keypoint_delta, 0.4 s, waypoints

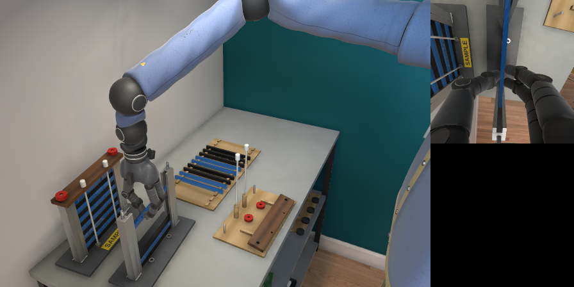R -215 717 828, 2 100 1, 92 -1 -38, 3, tips 0 -13 176, 15 12 177, -15 12 177. Base. Camera 907, -1 52 86, 100 2 0

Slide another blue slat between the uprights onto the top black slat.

R501584500502500499494500502t500517493i500487494m500487495 B500500500
